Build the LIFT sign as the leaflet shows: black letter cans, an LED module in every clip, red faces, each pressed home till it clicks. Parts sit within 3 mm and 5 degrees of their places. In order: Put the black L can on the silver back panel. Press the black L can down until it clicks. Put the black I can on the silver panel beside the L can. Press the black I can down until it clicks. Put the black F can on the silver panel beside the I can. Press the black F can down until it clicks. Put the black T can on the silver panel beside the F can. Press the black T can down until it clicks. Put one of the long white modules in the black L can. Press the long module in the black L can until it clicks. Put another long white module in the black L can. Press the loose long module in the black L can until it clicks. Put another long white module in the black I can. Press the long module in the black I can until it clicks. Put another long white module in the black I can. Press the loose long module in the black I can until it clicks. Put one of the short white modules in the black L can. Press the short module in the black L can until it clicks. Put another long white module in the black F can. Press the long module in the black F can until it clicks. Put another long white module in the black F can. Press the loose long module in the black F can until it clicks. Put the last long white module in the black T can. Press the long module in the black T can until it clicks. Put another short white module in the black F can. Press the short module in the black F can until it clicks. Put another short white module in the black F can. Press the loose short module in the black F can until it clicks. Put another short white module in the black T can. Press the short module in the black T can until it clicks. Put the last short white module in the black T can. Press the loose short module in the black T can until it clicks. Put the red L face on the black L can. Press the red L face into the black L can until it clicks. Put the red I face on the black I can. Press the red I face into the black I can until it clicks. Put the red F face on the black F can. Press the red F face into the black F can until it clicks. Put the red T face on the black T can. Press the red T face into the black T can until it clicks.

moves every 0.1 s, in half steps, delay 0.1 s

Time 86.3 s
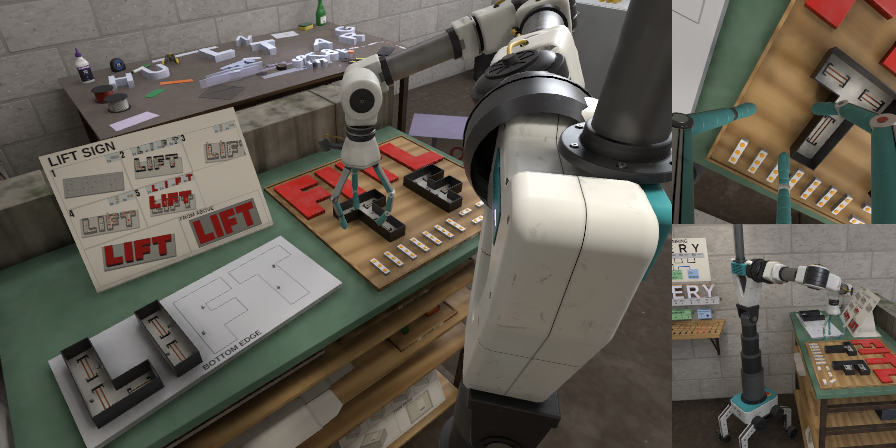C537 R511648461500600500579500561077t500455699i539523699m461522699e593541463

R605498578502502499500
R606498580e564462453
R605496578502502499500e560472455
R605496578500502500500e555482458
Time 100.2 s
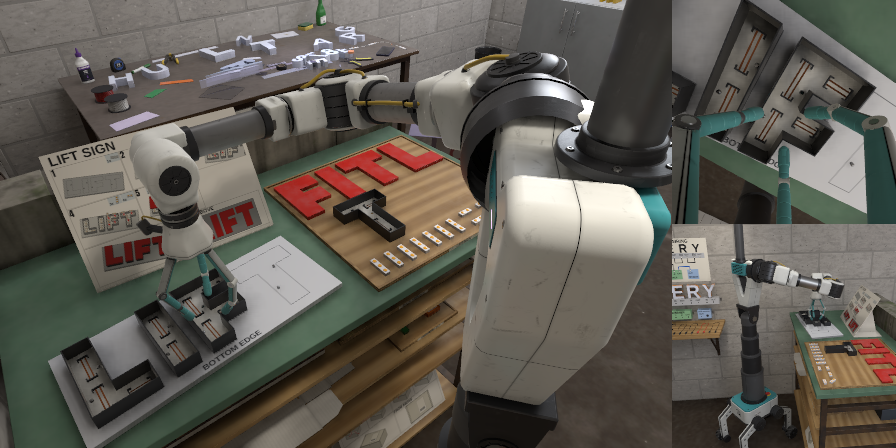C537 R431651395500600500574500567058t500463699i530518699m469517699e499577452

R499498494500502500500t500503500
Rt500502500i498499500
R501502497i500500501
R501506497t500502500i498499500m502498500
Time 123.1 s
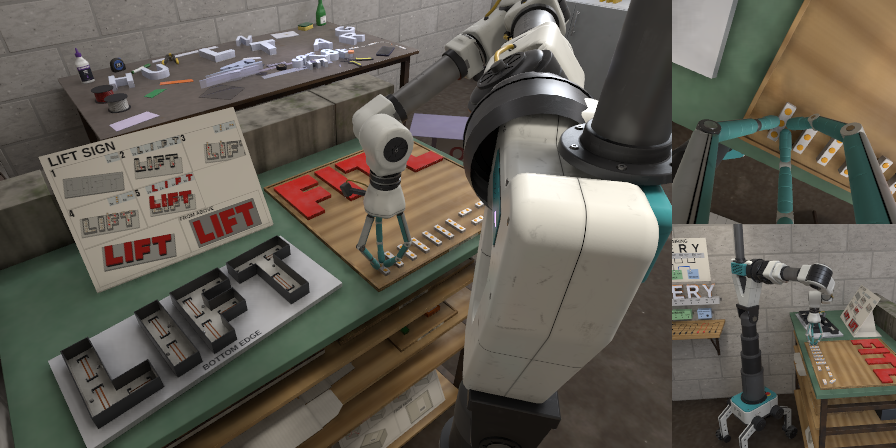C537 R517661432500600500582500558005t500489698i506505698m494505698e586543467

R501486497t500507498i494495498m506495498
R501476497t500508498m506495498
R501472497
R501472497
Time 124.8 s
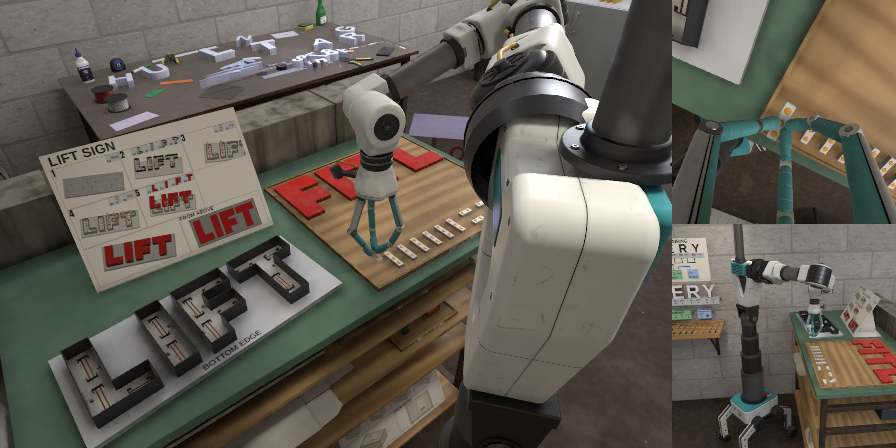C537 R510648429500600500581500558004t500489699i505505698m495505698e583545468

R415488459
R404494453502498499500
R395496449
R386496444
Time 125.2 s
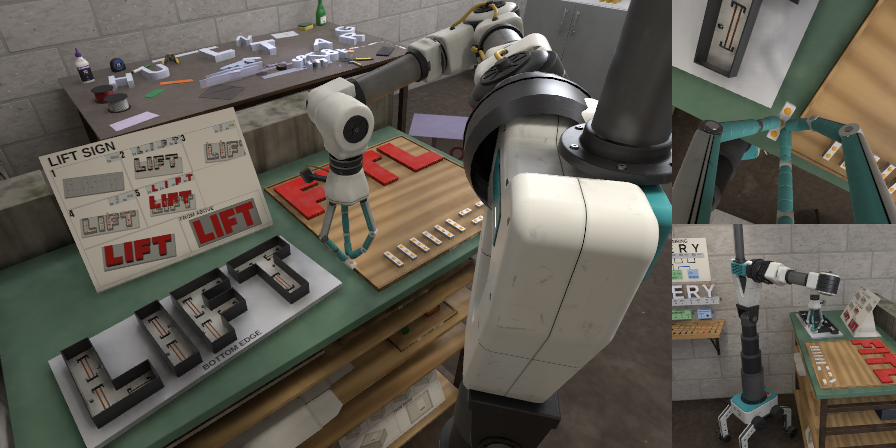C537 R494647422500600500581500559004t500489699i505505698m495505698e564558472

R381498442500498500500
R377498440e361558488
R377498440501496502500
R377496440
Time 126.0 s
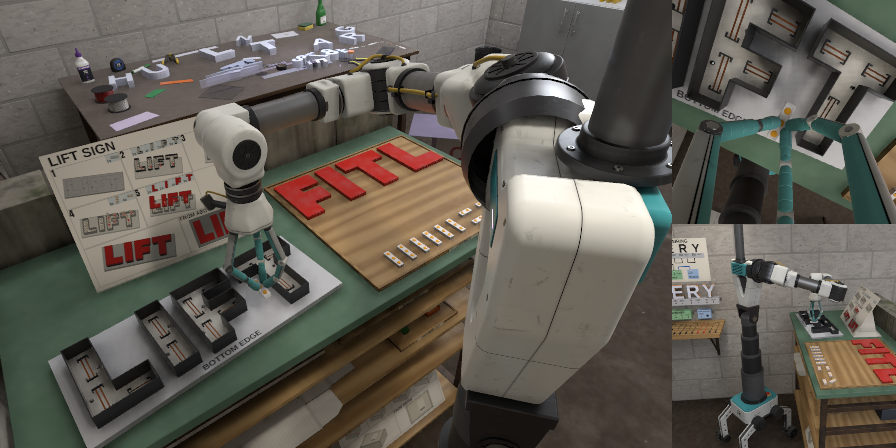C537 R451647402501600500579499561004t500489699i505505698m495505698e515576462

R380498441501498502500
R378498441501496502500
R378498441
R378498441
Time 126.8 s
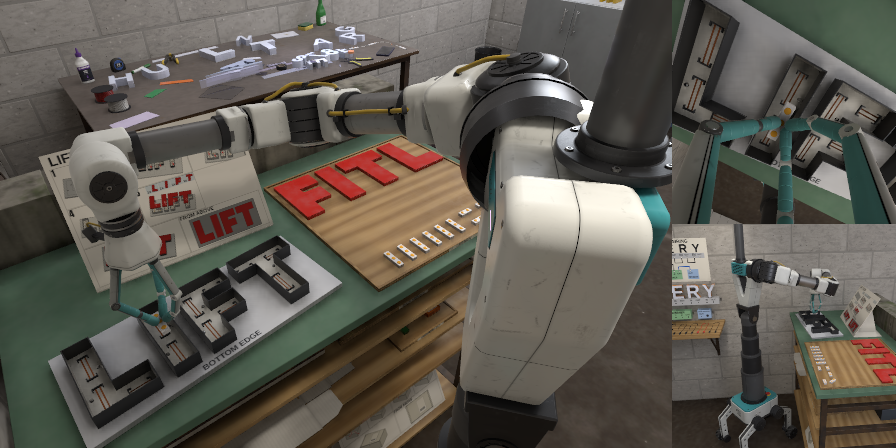C537 R409647383501600500577499563004t500489699i505505698m495505698e480577435

R404498453
R415498459499498503500
R426496463
R438498468501498502500
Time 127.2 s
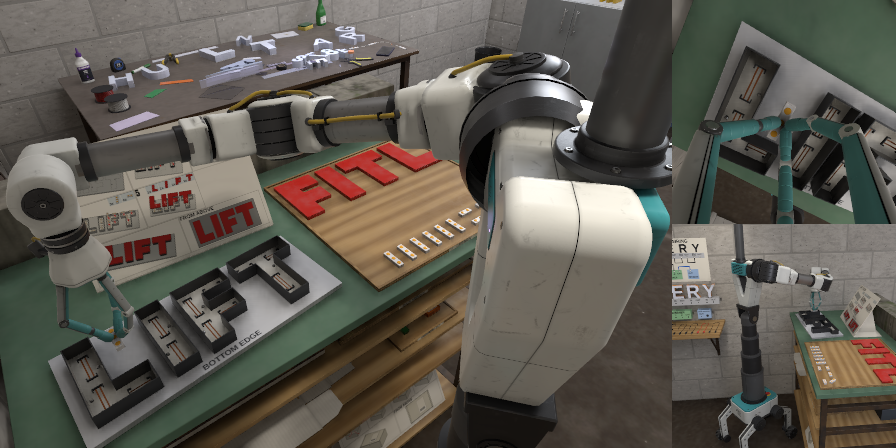C537 R393647375501600500577499564004t500489699i505505698m495505698e470575421

R447500473
R458506478
R469510482
R483512488
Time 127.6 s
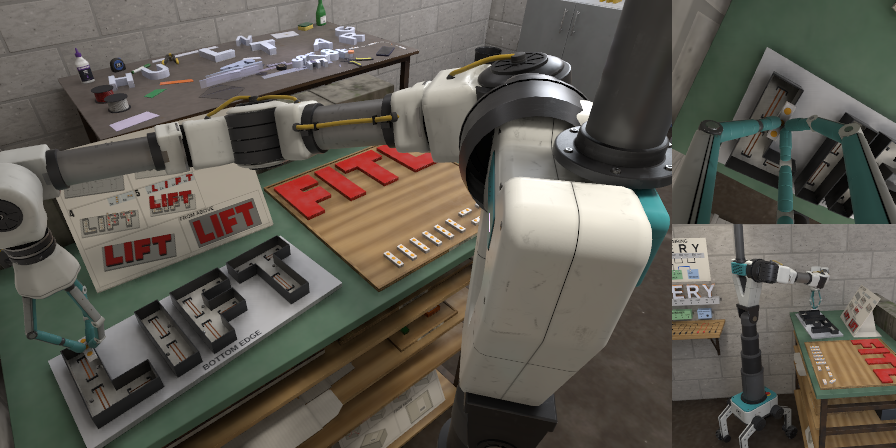C537 R385648371501600500576499565004t500489699i505505698m495505698e465573411

R492510493
hold
hold
hold
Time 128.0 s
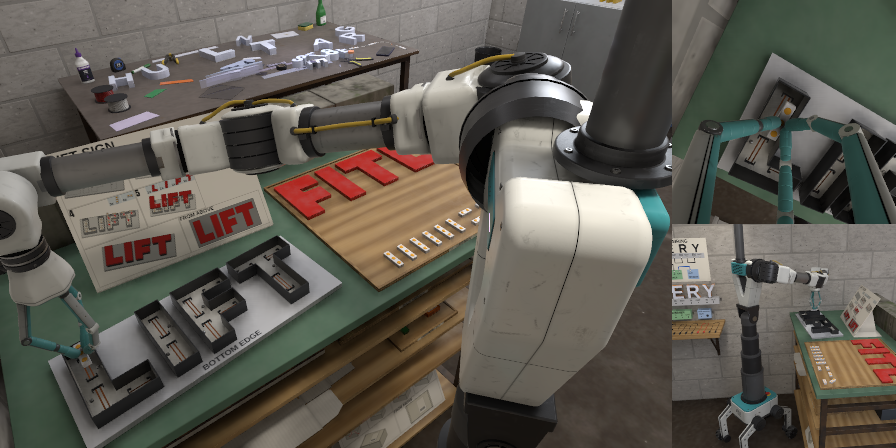C537 R384650371500600500576500565004t500489699i505505698m495505698e464573409

hold
hold
hold
R504498498
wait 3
R498506496
R494516496503498496500
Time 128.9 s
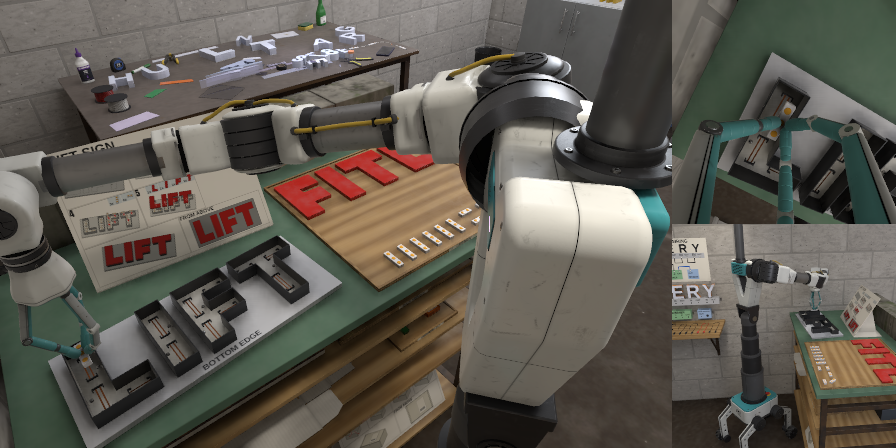C537 R384650371500600500576500565004t500489699i505505698m495505698e464574409

R494526496
R497528495505500496500
R501524497
R501516497504500498500
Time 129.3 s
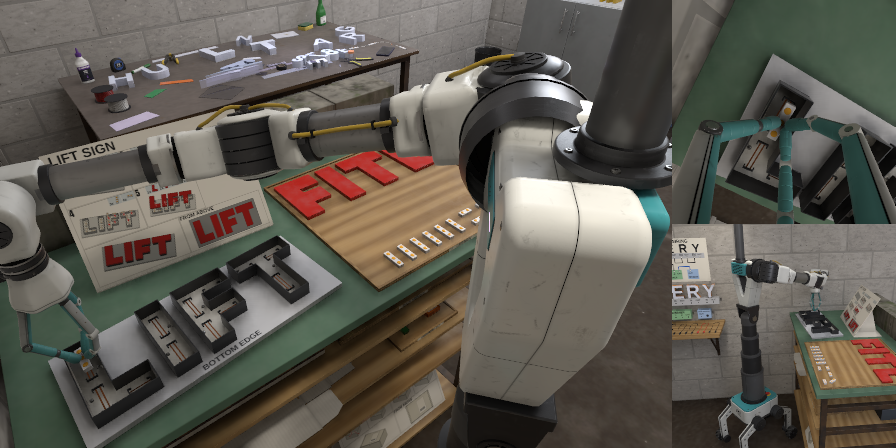C537 R383654370503600502576497565004t500489699i505505698m495505698e463575405

R502510499
R501506497
hold
R503502496
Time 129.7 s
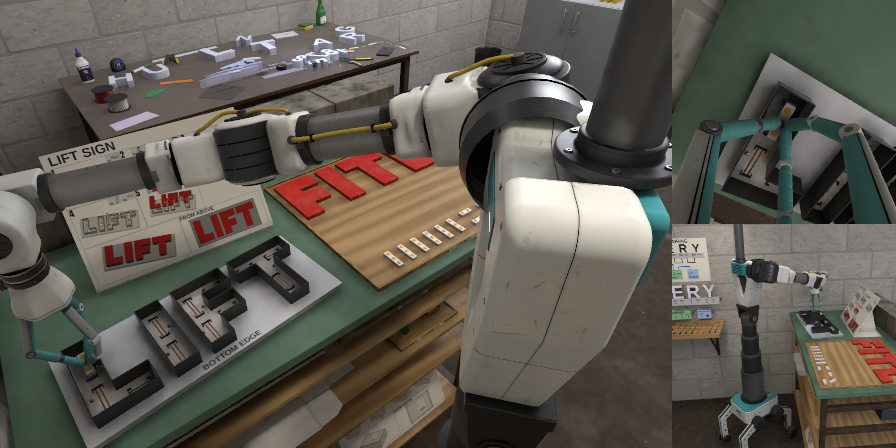C537 R383656371503600503576496565004t500489699i505505698m495505698e463575404

R504500494
R507500492
R505500491
hold
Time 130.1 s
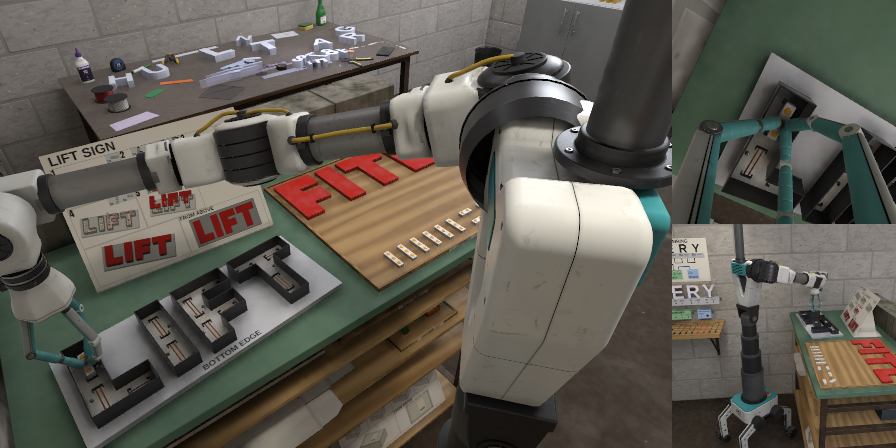C537 R383657370503600503576496565004t500489699i505505698m495505698e463575404

R499500494500496500500
R497500495
R497500495498500501500
R500498496497508504500
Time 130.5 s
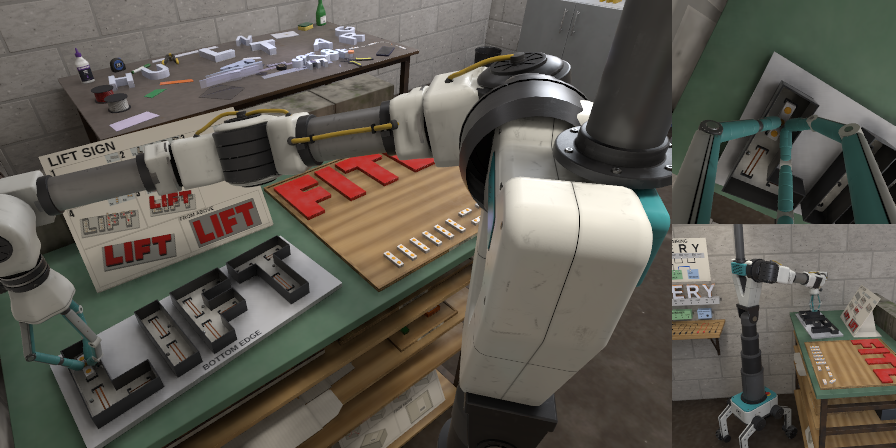C537 R383657370503600503575496566004t500489699i505506698m495506698e463575403

R501500497495504504500
R502500499495496504500
R502500499497496504500
R502502499499502503500
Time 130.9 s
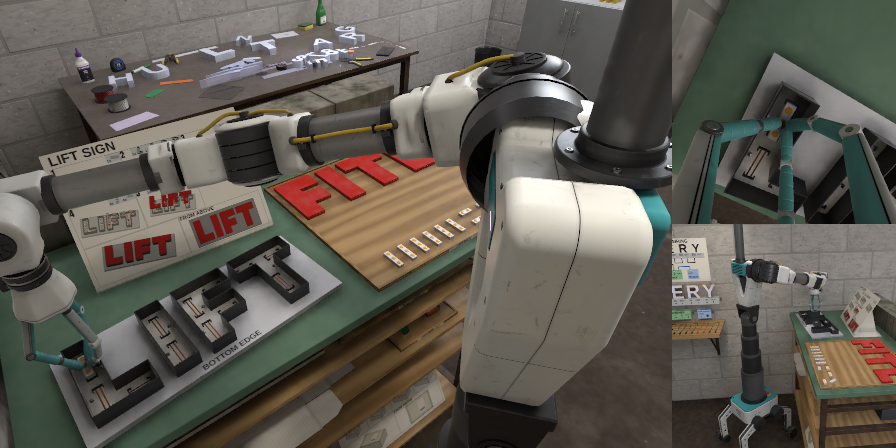C537 R383657370501600501575499566004t500490699i505506698m495506698e464576405

hold
R502502499500502500500
R502502499500498500500
hold
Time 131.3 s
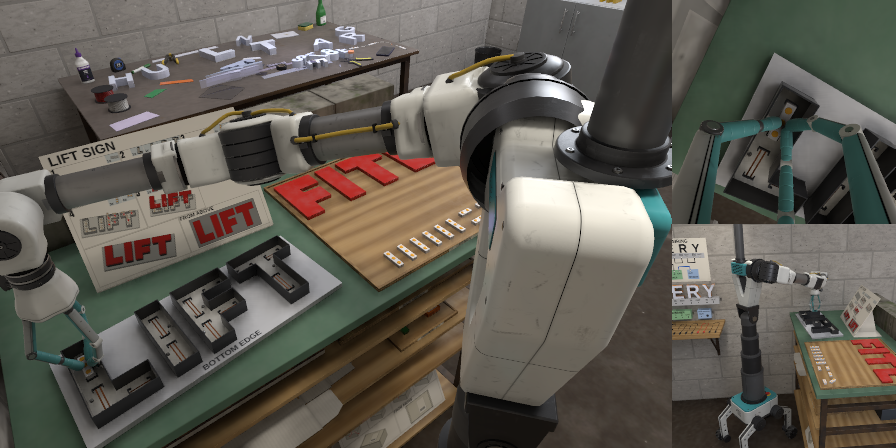C537 R383657370500600500576499565004t500490699i505506698m495506698e464576406

hold
hold
R502500499t500506498m504494498
R502498499t500502499i500497499m499497499
R502496499t500498500i506500501m494500501
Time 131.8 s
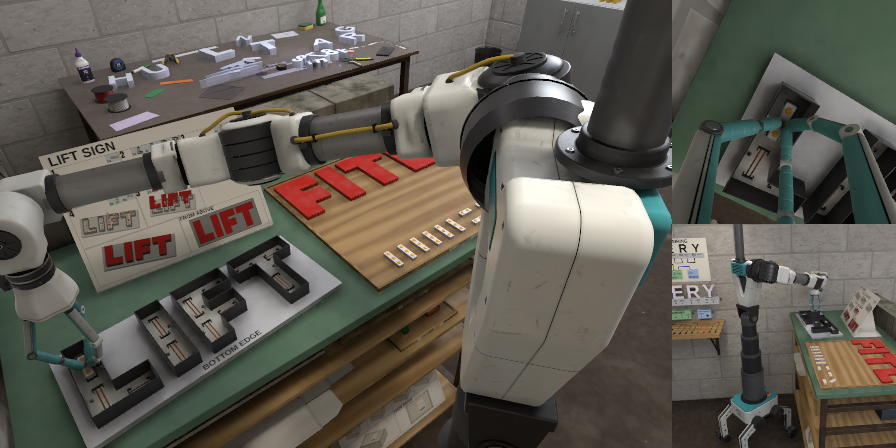C537 R383657370500600500576500565004t500489699i505506698m495506698e464576406

R502494499t500496501i507501502m492501502
R501490497t500496501i508502502m492502502
R503488496t500501501i501499501m497500501
R501488497t500504500i496498500
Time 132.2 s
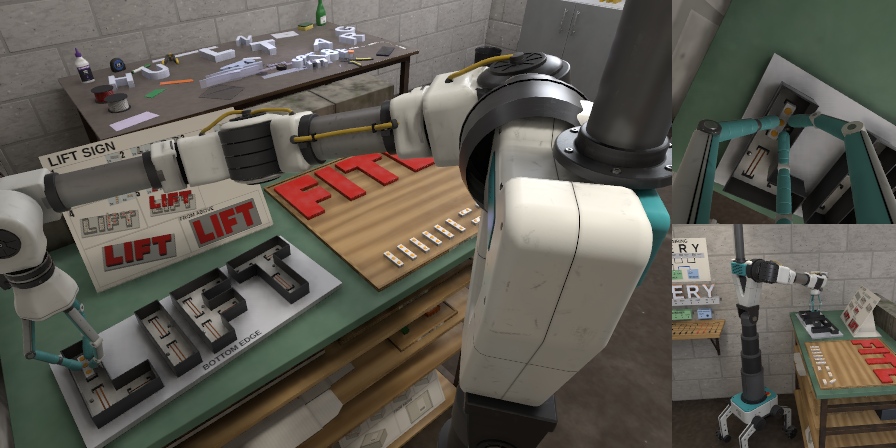C537 R383656370500600500576500565015t500486700i512507700m487507700e464576406

R501492497t500505500m501500500
Rt500505500i496498500
R500498496t500505500i496498500
R500500496t500505500i496498500
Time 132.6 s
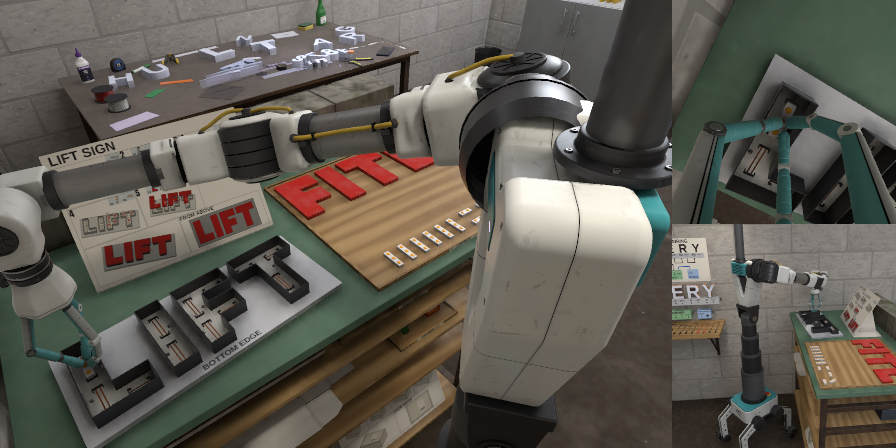C537 R383656370500600500576500565005t500493700i506504700m488507700e464576406

R500502496t500501500i499499500m501499500
R501506497t500505498i494496497m507496498
R504510498i494496497
R504514498t500508497i490493496m510494497
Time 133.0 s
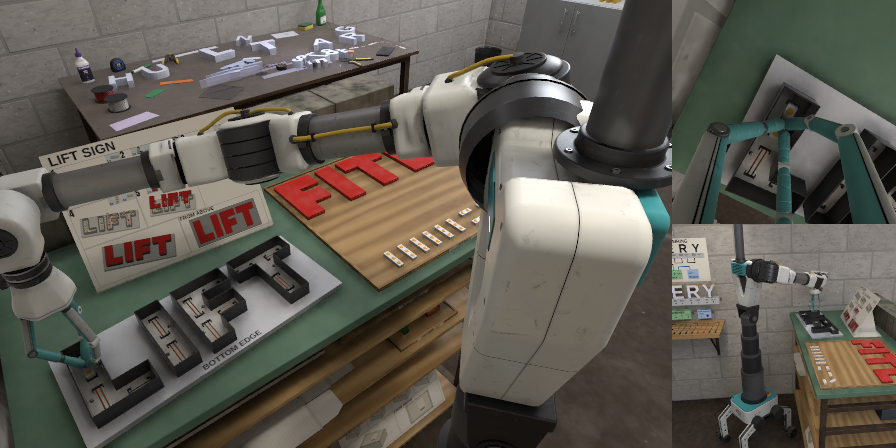C537 R382657370500600500576499565000t500495699i504504699m493504699e464576406

R503516496t500504499i495496498m503498499
R504520498t500507497i491493496m507496497
R502524499500500500500t500508497i489492495m508495496
R502526499
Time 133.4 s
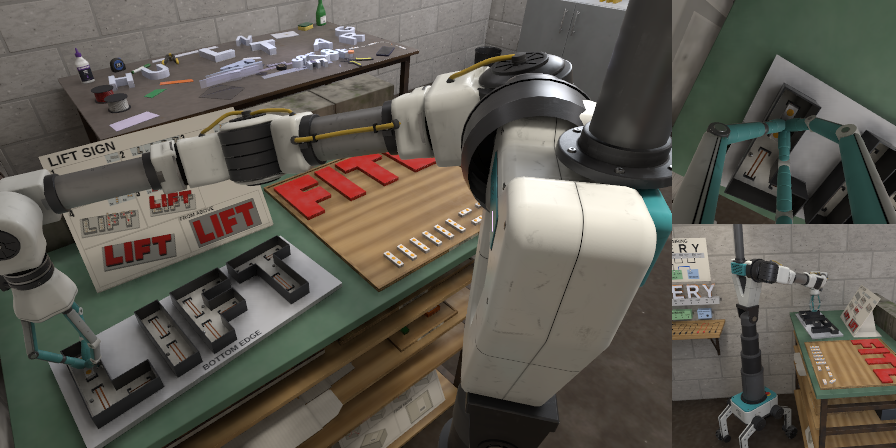C537 R382657370500600500576500565000t500497698i504504698m494504698e464576405

hold
hold
R504514498
R504502498i490491497
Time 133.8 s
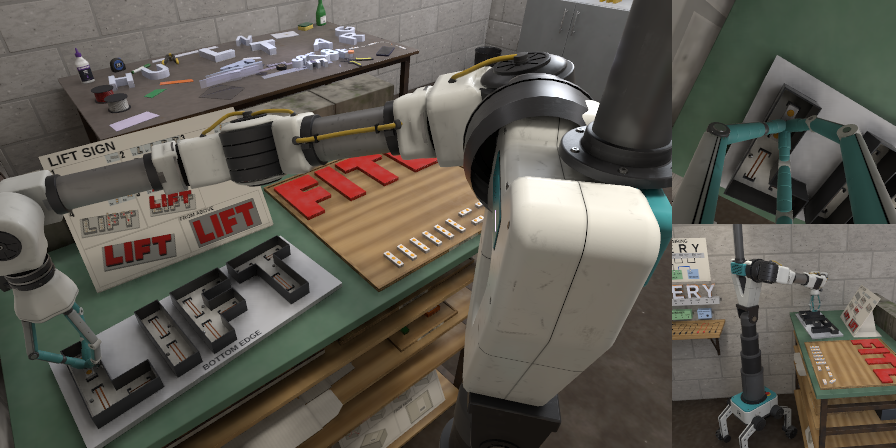C537 R382657369499600500576500565000t500497698i504505698m494504698e464576405

R504480498t500502499i495494498m504497498
R506458499t500493500i504500500m496502500
R518446505t500487501i510504501m492505502
R535448512t500488501i510505501m492505502
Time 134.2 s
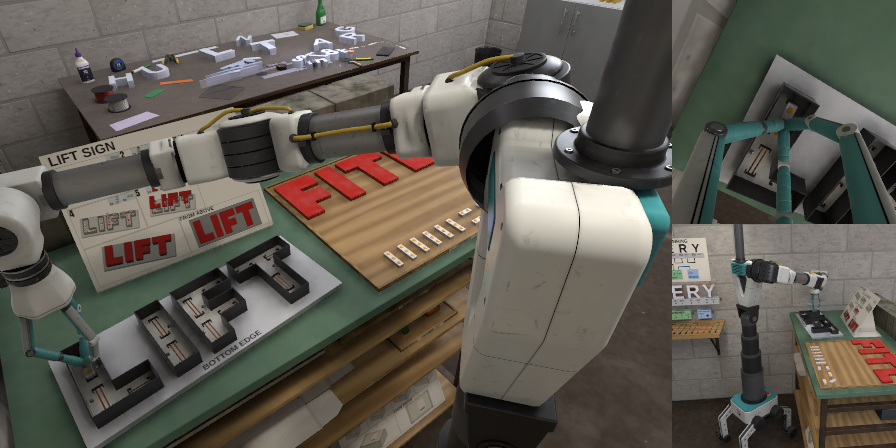C537 R383653370500600500576500565007t500490698i507505698m491505698e464574408

R562466527
R585482537500502500500i503502500
R606494549
R617496552499502498500
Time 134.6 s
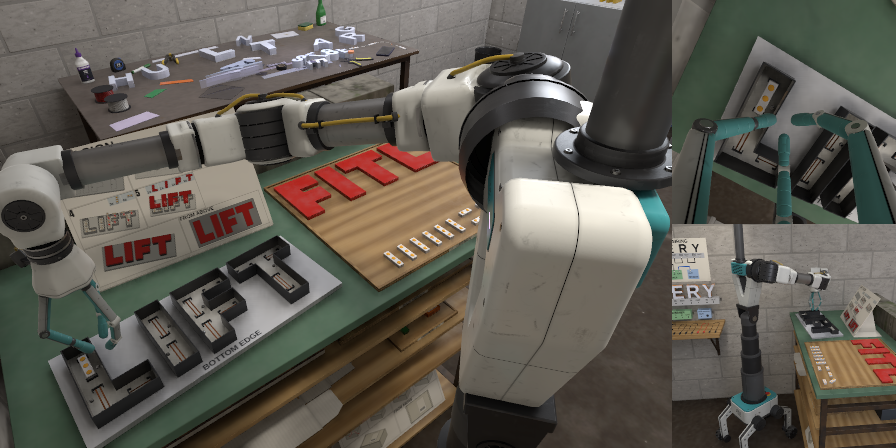C537 R395649376499600500576501565021t500482699i515509699m486508700e472575423

R622498554499502498500
R625498555499504498500
R624498553
R624498553
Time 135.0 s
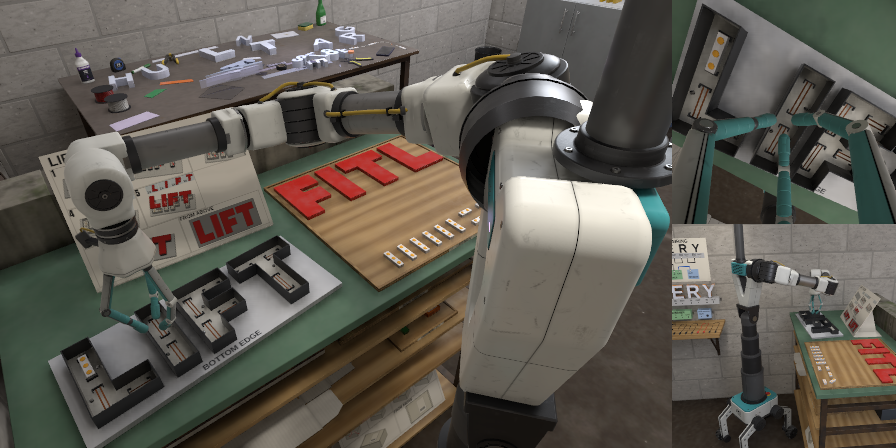C537 R416649386498600500577501563021t500482699i515509699m486508700e486578442

R624498553498502496500e596508578
R624500553
R623498556501502497500
R623498556501502497500
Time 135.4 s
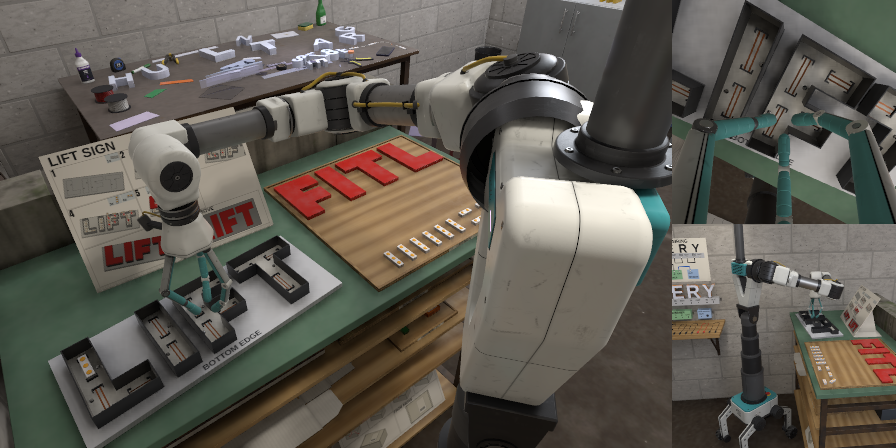C537 R437649396499600500578501563021t500482699i515509699m486508700e504578455

R622496554501502497500
R624498553499504498500
R624498553
R625498555
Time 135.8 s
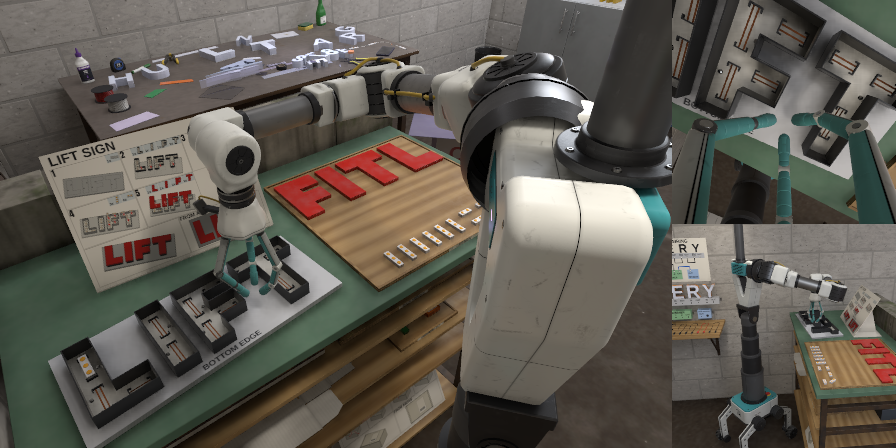C537 R458649406499600500579501561021t500482699i515509699m486508700e524575466

R622498554501502497500
R622498554
R622498554501502497500
R622498554499502498500
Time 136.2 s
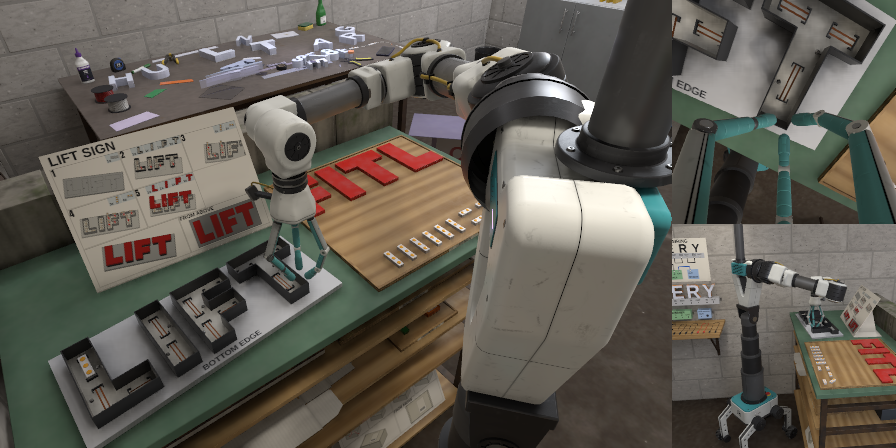C537 R479649416499600500580500560021t500482699i515509699m486508700e548567472

R624496553499504498500
R624498553
R622496554
R622498554500502500500
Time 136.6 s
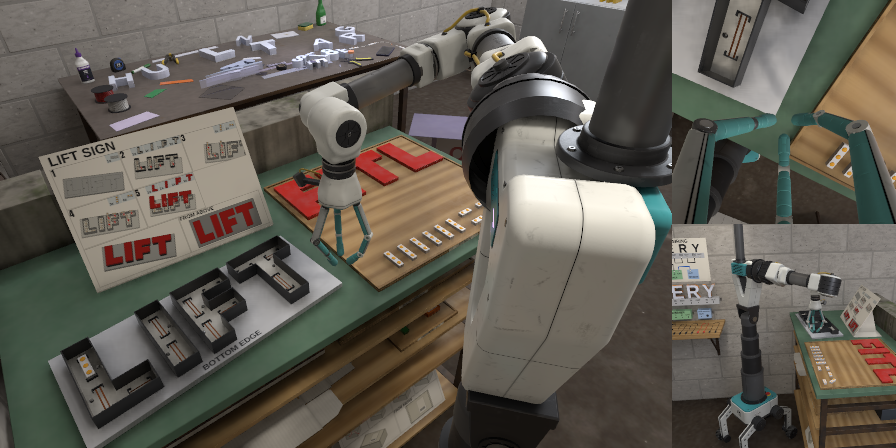C537 R500649426500600500581500559021t500482699i515509699m486508700e573552471

R619504553
R613512549500502500500e615410444
R593526541
R569534528500502500500
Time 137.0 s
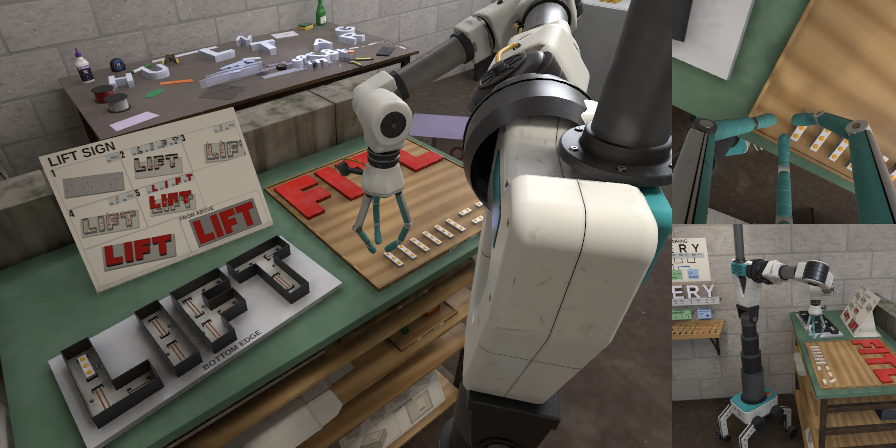C537 R520651435500600500581500558022t500482699i515509699m486508700e593536463

R542536517
R521530507
R507518501
hold
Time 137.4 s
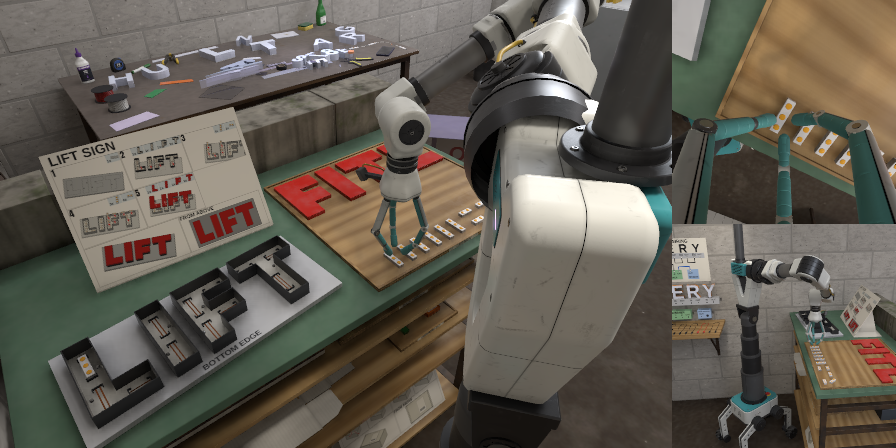C537 R525656438499600500582501558022t500482699i515509699m486508700e596534461

hold
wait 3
R498498496
R496498497
hold
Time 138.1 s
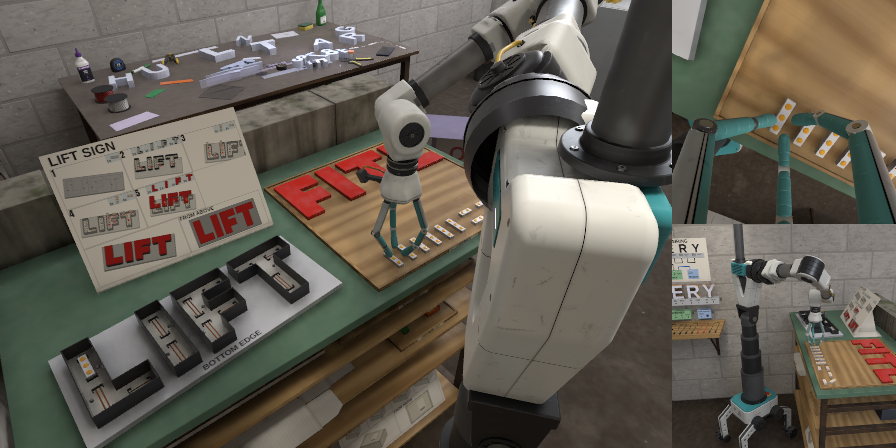C537 R525657438500600500582500558022t500482699i515509699m486508700e595534461

hold
hold
R501502497
R502508499
R502514499
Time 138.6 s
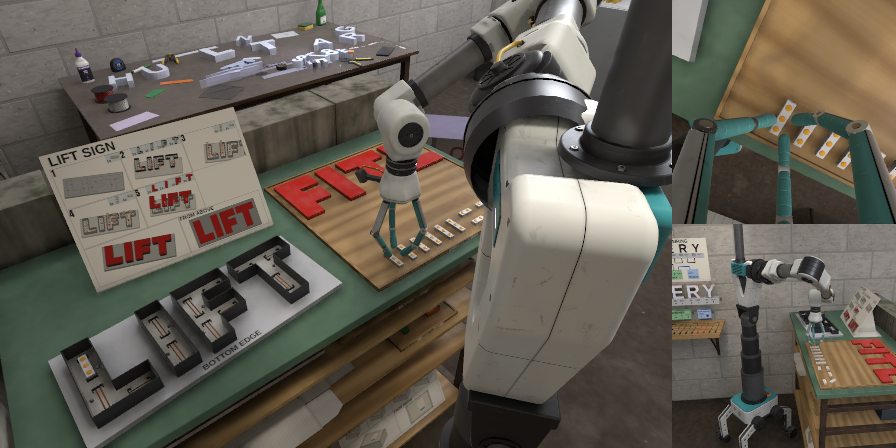C537 R525657438500600500582501558022t500482699i515509699m486508700e595535462

R502516499
R501516497
R499514498
R499510498
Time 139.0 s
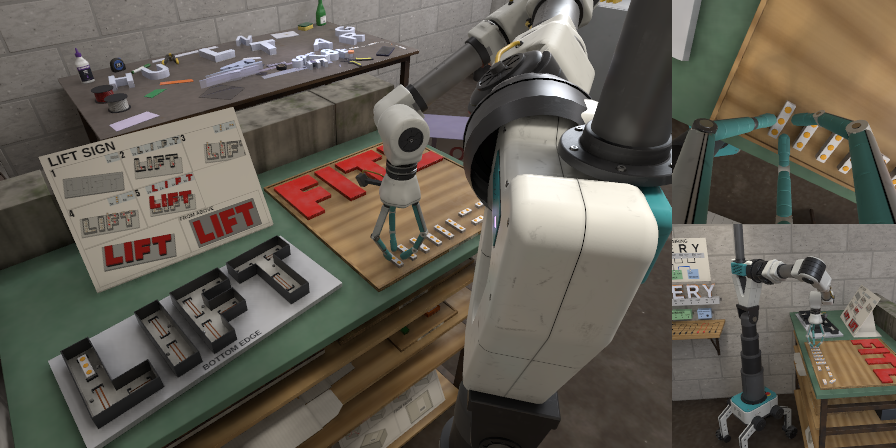C537 R525660438500600500582500558022t500482699i515509699m486508700e594536463

R499506498
hold
hold
hold
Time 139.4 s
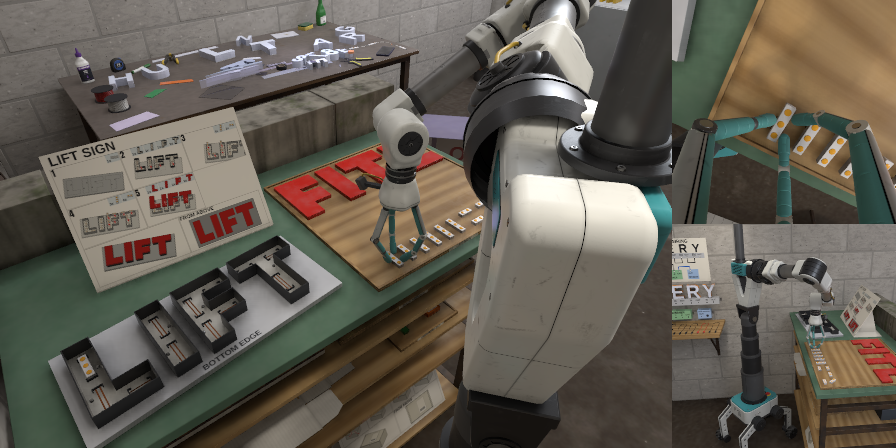C537 R525661438500600500582501558022t500482699i515509699m486508700e593536463

Rt500505500i496497500m504497500
hold
Rt500501500m505497500
Rt500499500i495497500m505497500
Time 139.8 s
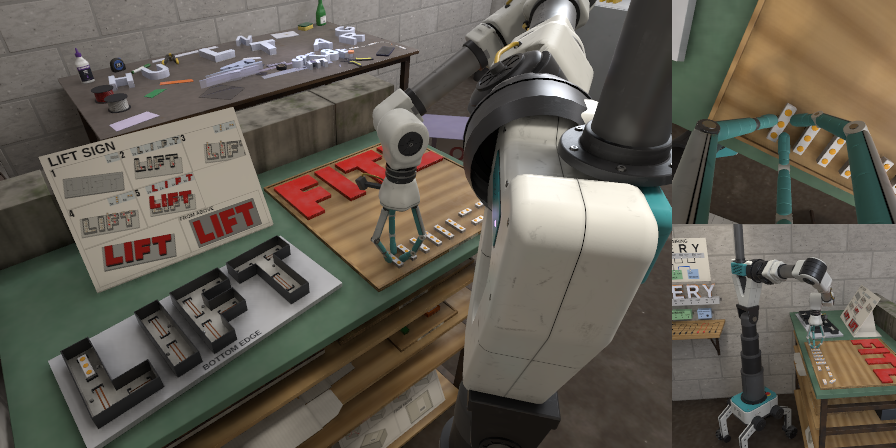C537 R525661438500600500582500558017t500484700i513508700m487507700e593536463

Rt500504499i496498499m504497498
Rt500509497i492495496m508495496
Rt500512496i490494495m511493495
Rt500509497i494495497m507495497
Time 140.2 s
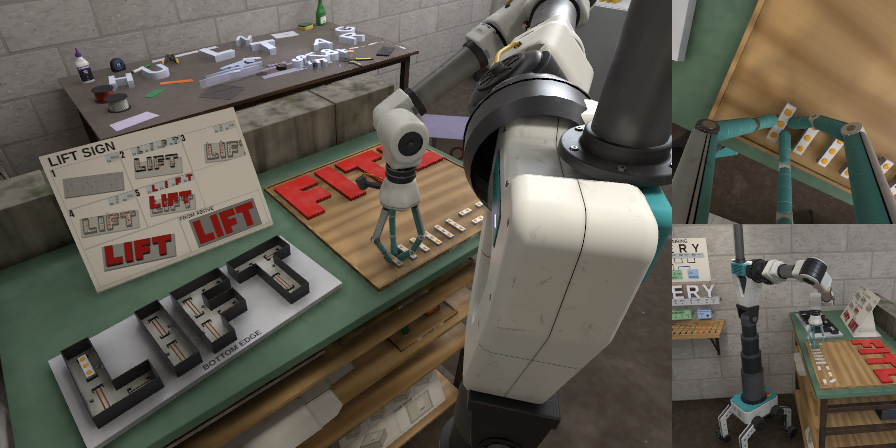C537 R525661438500600500582501558009t500485699i507506698m493506698e593536463

R501498497
R501496497t500506499m504495498
R501490497t500506499i495495498m505495498
R501480497
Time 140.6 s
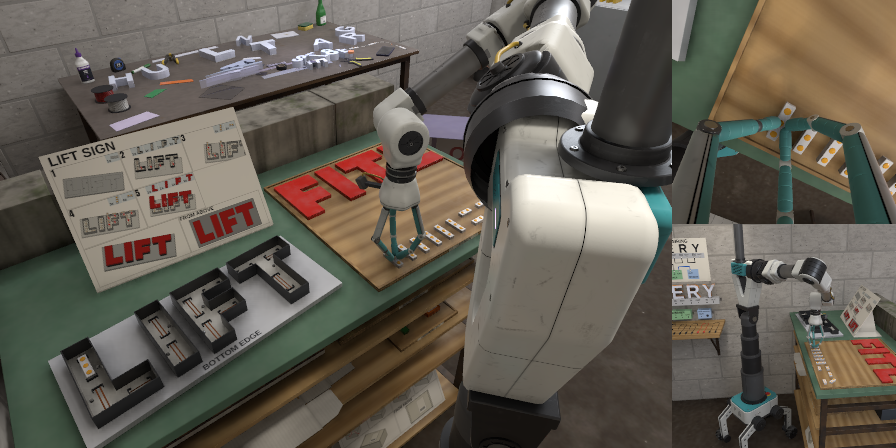C537 R525661438500600500582501558004t500489698i506505697m495505698e593536463

R501474497
R500472496
R501476497
hold
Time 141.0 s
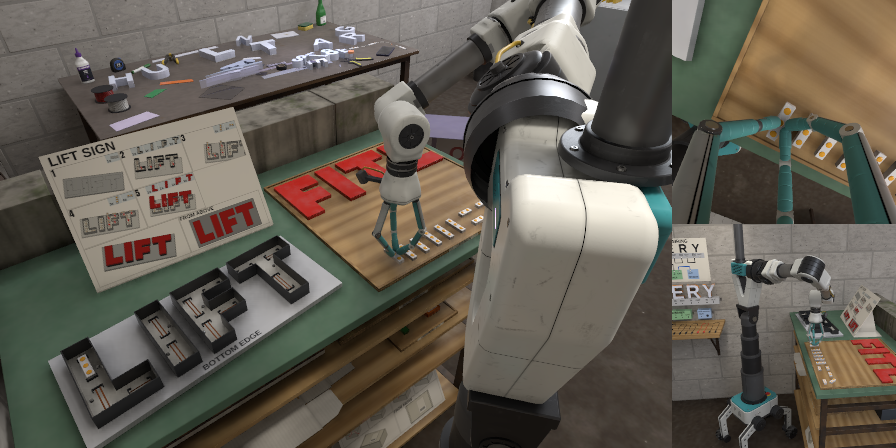C537 R525656438500600500582500558004t500488699i505505697m495505698e595534461

hold
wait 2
R498494496
R498490496
R496482495
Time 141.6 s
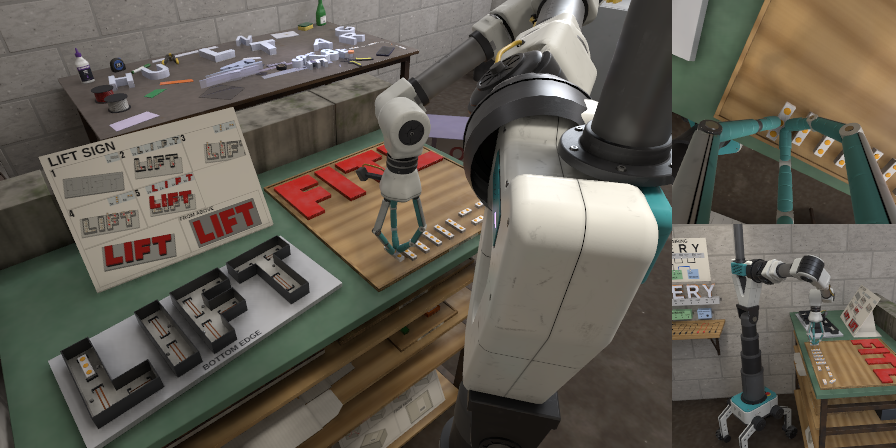C537 R525655438500600500582500558004t500488699i505505697m495505698e596533461

R492474493
R485468487
R473466482
R460470473
